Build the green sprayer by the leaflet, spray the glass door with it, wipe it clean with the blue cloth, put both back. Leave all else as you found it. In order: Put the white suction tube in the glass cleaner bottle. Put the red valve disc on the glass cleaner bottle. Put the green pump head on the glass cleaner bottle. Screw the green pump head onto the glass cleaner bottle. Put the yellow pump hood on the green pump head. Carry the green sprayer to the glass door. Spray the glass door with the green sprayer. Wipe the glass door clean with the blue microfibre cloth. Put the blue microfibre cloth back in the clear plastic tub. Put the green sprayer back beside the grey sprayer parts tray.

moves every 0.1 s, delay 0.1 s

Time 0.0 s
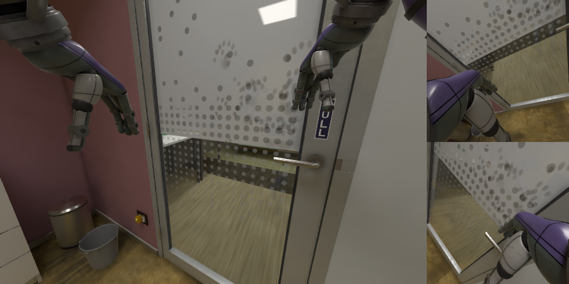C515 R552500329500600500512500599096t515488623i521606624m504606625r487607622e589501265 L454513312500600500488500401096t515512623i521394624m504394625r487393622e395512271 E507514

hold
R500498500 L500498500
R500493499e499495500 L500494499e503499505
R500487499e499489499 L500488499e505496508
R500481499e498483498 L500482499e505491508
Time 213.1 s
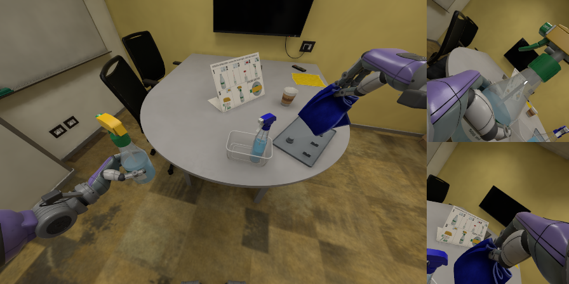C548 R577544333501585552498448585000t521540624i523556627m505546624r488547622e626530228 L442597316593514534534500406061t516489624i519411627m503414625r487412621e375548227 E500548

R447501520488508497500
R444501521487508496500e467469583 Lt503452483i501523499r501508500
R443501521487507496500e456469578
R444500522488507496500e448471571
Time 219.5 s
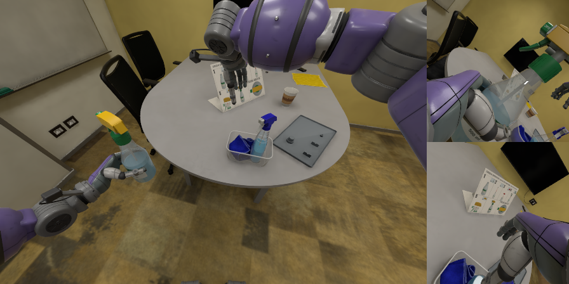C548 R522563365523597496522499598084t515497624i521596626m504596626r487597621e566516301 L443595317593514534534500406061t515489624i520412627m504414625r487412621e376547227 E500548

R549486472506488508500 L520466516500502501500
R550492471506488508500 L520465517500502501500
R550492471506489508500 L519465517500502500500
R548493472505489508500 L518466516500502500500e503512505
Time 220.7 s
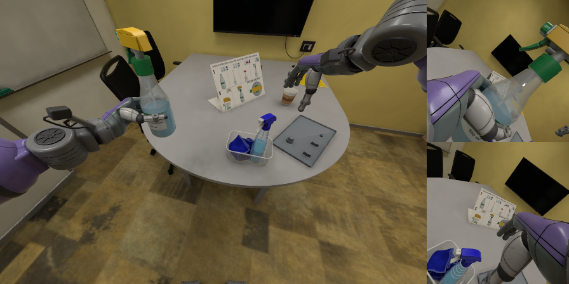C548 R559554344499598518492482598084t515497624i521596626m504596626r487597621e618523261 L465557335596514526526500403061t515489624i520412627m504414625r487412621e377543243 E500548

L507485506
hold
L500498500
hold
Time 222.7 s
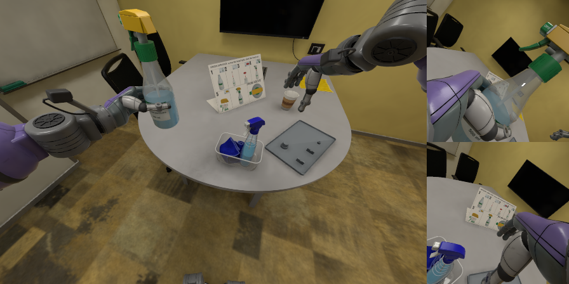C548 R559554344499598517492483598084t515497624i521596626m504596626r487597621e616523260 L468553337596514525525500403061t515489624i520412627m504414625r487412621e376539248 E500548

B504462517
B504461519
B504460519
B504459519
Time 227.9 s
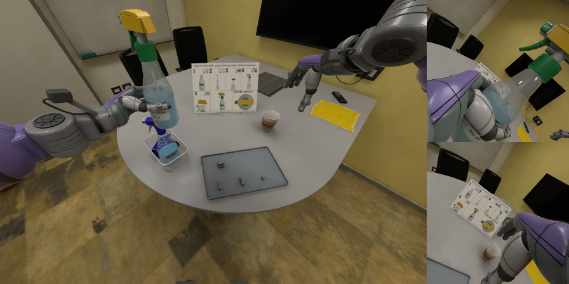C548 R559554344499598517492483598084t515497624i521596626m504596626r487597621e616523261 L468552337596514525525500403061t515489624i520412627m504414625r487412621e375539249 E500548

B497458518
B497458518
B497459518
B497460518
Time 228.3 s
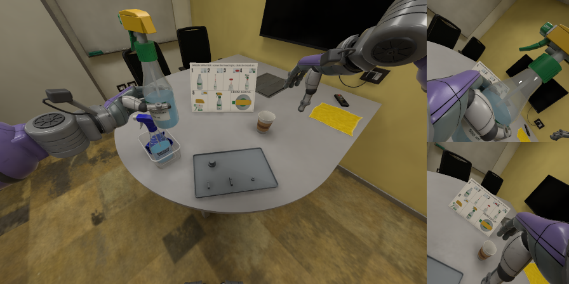C548 R559554344499598517492483598084t515497624i521596626m504596626r487597621e616523261 L468552337596514525526500403061t515489624i520412627m504414625r487412621e375539249 E500548

B498462516
B498463516
B497464516
B497466515
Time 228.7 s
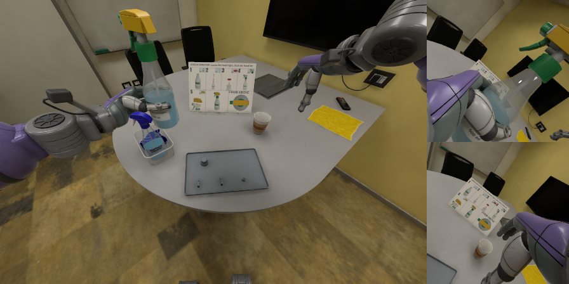C548 R559554344499598517492483598084t515497624i521596626m504596626r487597621e616523261 L468552337596514525526500403061t515489624i520412627m504414625r487412621e375539249 E500548

B498469514
B498471513
B498473512
B498474511
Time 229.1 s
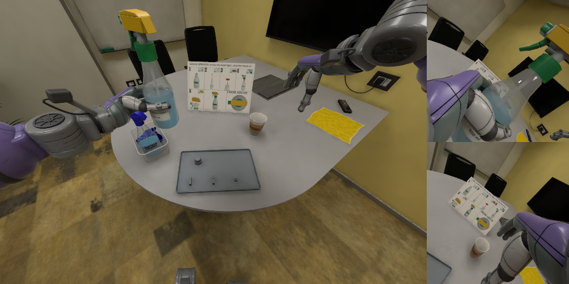C548 R559554344499598517492483598084t515497624i521596626m504596626r487597621e616523261 L468553337596514525526500403061t515489624i520412627m504414625r487412621e376539248 E500548

B498477509
B498479509
B498483508
B499486507
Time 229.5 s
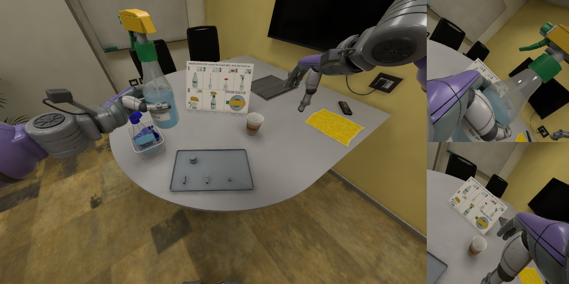C548 R559554344499598517492483598084t515497624i521596626m504596626r487597621e617523261 L468552337596514525526500403061t515489624i520412627m504414625r487412621e376539248 E500548

B499489505
B500491503
B500494502
hold
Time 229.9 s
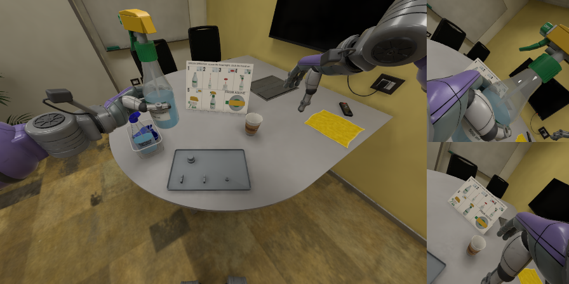C548 R559554344499598517492483598084t515497624i521596626m504596626r487597621e617523261 L468552337596514525526500403061t515489624i520412627m504414625r487412621e377539248 E500548

hold
hold
L506508502500498500500
L515518505500496500500
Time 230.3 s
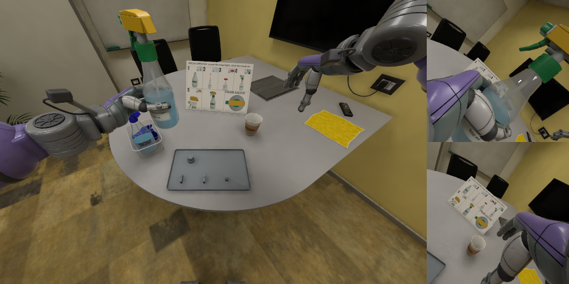C548 R559554344499598517492483598084t515497624i521596626m504596626r487597621e618523261 L468553337596514526526500403061t515489624i520412627m504414625r487412621e377539248 E500548

L524530509500494500500e512521525
L529536512501491500500e518526532
L532541512501490501500
L534543512500490501500
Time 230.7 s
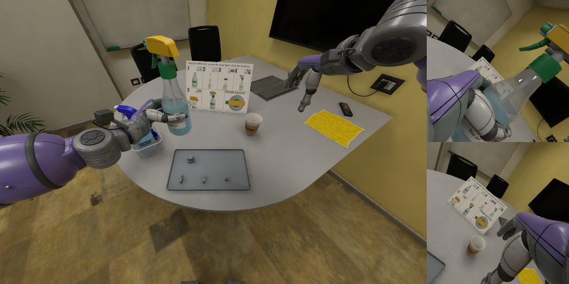C548 R559554344499598517492483598084t515497624i521596626m504596626r487597621e618523261 L478565341593513535535500406061t515489624i520412627m504414625r487412621e382547257 E500548

L533544513500490500500
L533542512501490500500
L532543512501490500500
L531543512500490501500
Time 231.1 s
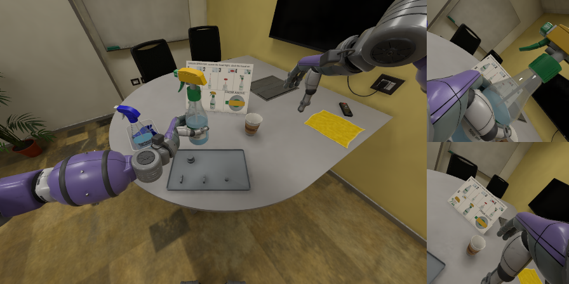C548 R559554344499598517492483598084t515497624i521596626m504596626r487597621e618523261 L491584347587513548548501412061t515489624i520412627m504414625r487413621e395563269 E500548

L526544510500492501500
L520545507500494500500
L511546504500496500500
L505546502
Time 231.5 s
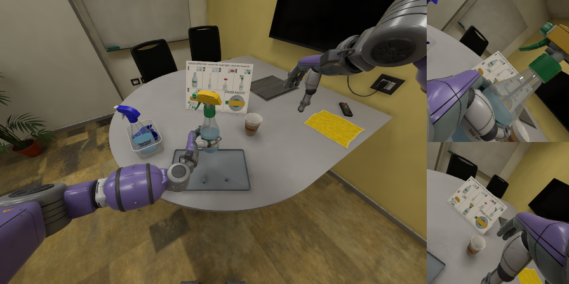C548 R559554344499598517492483598084t515497624i521596626m504596626r487597621e617523261 L501602351582513556557502418061t515489624i520412627m504414625r487412621e411578273 E500548

L501544501
L500540500
L500530499e511509498
L500522499
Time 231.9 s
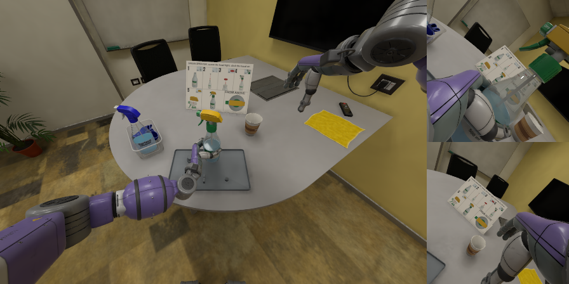C548 R559554344499598517492483598084t515497624i521596626m504596626r487597621e618523261 L501620352581513557557502418061t515489624i520412627m504414625r487412621e419586270 E500548

L499512500
L500510500
L500509500
L500508500
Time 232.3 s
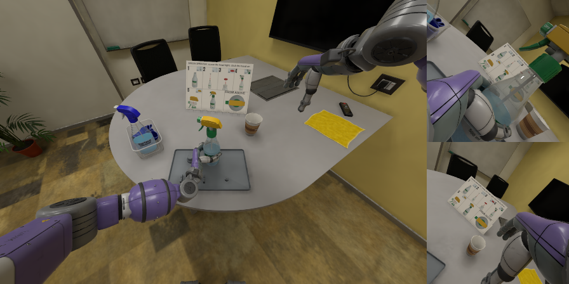C548 R559554344499598517492483598084t515497624i521596626m504596626r487597621e618523261 L501625351581513557557502418061t515489624i520412627m504414625r487412621e422588269 E500548

L499505500
L500501500
hold
hold
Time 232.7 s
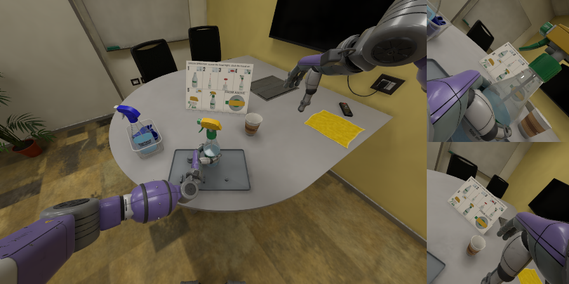C548 R559554344499598517492483598084t515497624i521596626m504596626r487597621e618523261 L501627352581513557557502418061t516489624i520412627m504414625r487413621e423589269 E500548

Lt500474495i501511500m500511498r500504500
Lt501500500i500501500m500501500r500501500
Lt500501500i500499500m500499500r500499500
Lt500501500i500498501m500498500r500498500
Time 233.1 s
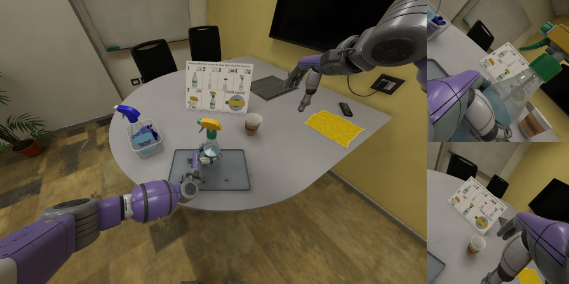C548 R559554344499598517492483598084t515497624i521596626m504596626r487597621e618523261 L501627352581513557557502418064t516492624i520411626m504414625r487412621e423589269 E500548

Lt500500499i500498501m500498500r500497500
Lt500501500i500498501m500497500r500497500
Lt500509500i500491499m500492500r500492500
Lt499518500i500487497m500487500r500488500
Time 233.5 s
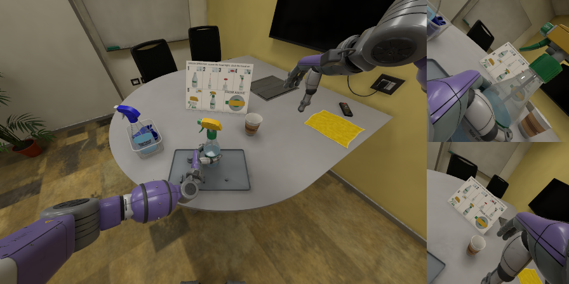C548 R559554344499598517492483598084t515497624i521596626m504596626r487597621e618523261 L501627352581513557557502418071t516494623i520406627m504411625r487409621e423589269 E500548

Lt500518499i501487496m500485500r500486500
Lt500511499i501494498
L500501500i500499500
hold
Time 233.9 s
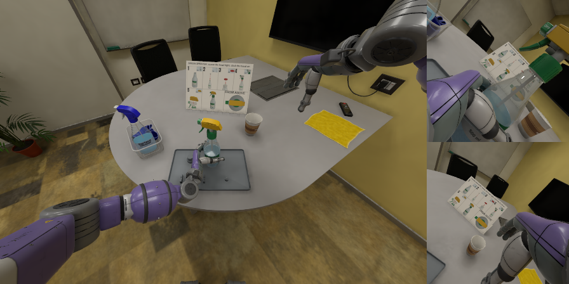C548 R559554344499598517492483598084t515497624i521596626m504596626r487597621e618523261 L501627352581513557557502418096t515513623i521393624m503395625r487394621e423589269 E500548

Lt500499500
hold
L495499496
L487497491
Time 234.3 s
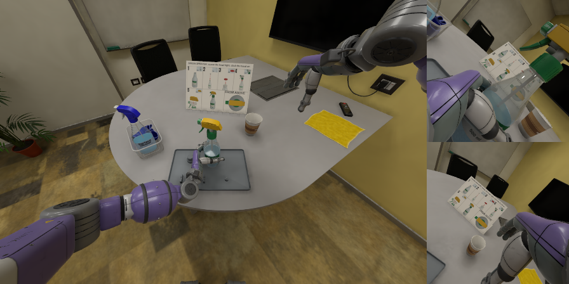C548 R559554344499598517492483598084t515497624i521596626m504596626r487597621e618523261 L501627351581513557557502418096t516512623i521395624m503394625r487394621e423589269 E500548

L478496485
L472496481
L470493478e468488486
L471487479e468484487
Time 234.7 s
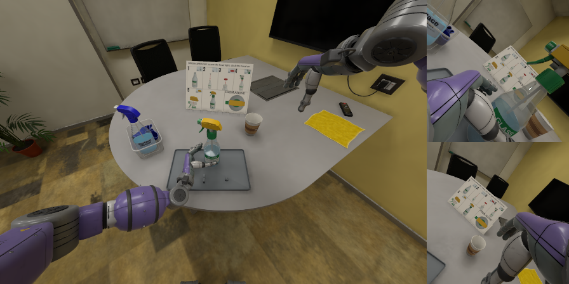C548 R559554344499598517492483598084t515497624i521596626m504596626r487597621e618523261 L492626345581514557558502418096t516512623i521395624m503394625r487394621e415587265 E500548

L472478480e466481486
L474468482e466477486
L476460483
L478456485
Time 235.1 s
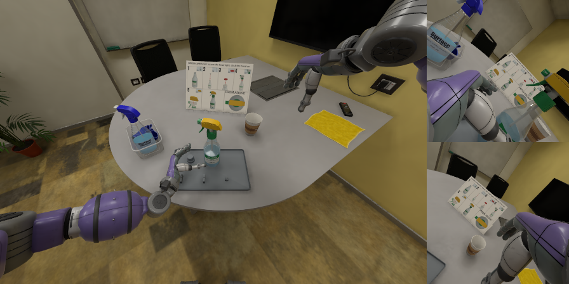C548 R559554344499598517492483598084t515497624i521596626m504596626r487597621e618523261 L480615337581514557558502418096t516512623i521395624m503394625r487394621e401580259 E500548

L482463487
L486471491
L491482494
hold
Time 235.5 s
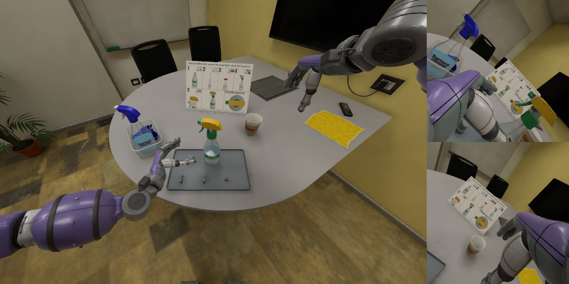C548 R559554344499598517492483598084t515497624i521596626m504596626r487597621e618523261 L473601332581514557558502418096t516512623i521395624m503394625r487394621e390570254 E500548

hold
hold
L500500500
hold
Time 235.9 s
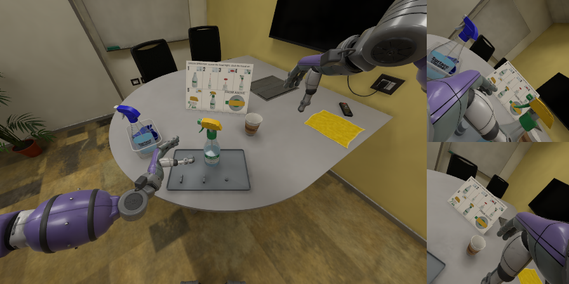C548 R559554344499598517492483598084t515497624i521596626m504596626r487597621e618523261 L473600332581513557557502418096t516512623i521395624m503394625r487394621e389568253 E500548

hold
hold
hold
hold
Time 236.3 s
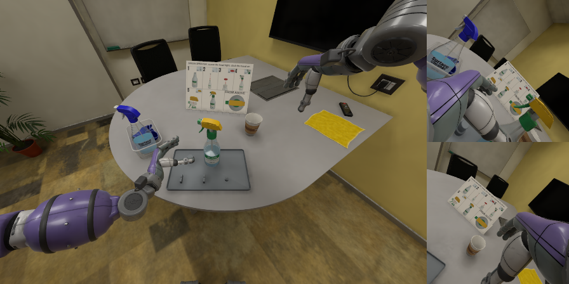C548 R559554344499598517492483598084t515497624i521596626m504596626r487597621e618523261 L473600331581513557557502418096t516512623i521395624m503394625r487394621e389568253 E500548

hold
hold
hold
hold
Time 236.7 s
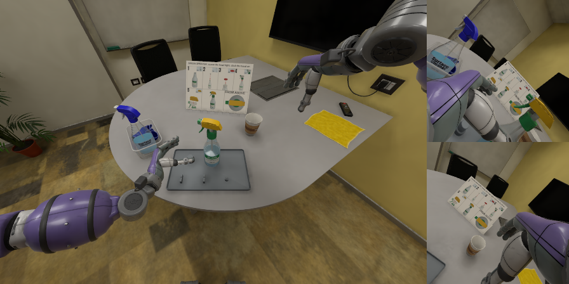C548 R559554344499598517492483598084t515497624i521596626m504596626r487597621e618523261 L473600331581513557557502418096t516512623i521395624m503394625r487394621e389568253 E500548

done
